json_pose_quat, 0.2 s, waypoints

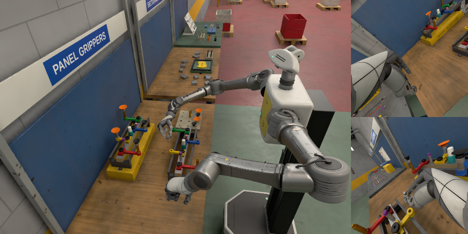R 674 21 190, -43 77 -47, 87 50 3, 1, tips 17 39 134, 17 64 136, 7 49 67, -11 46 60. L 503 552 332, 0 0 -100, -98 20 0, 26, tips 14 -21 134, 16 -80 136, 7 -47 80, -11 -44 71. Base. Camera 372 1093 1134, 18 -79 -58, -98 -19 -5
{"right": {"position": [0.674, 0.021, 0.190], "rotation": [0.439, -0.421, -0.747, -0.270], "gripper": 0.001, "thumb": [0.017, 0.039, 0.134], "index": [0.017, 0.064, 0.136], "middle": [0.007, 0.049, 0.067], "ring": [-0.011, 0.046, 0.060]}, "left": {"position": [0.503, 0.552, 0.332], "rotation": [0.000, 0.632, -0.775, -0.001], "gripper": 0.026, "thumb": [0.014, -0.021, 0.134], "index": [0.016, -0.080, 0.136], "middle": [0.007, -0.047, 0.080], "ring": [-0.011, -0.044, 0.071]}, "base": [0.000, 0.000, 0.000]}

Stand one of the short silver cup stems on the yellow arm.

{"right": {"position": [0.652, 0.046, 0.151], "rotation": [0.456, -0.403, -0.746, -0.271], "gripper": 0.000, "thumb": [0.021, 0.065, 0.123], "index": [0.022, 0.037, 0.124], "ring": [-0.011, 0.047, 0.060]}, "left": {"position": [0.502, 0.551, 0.333]}, "base": [0.001, 0.000, 0.000]}
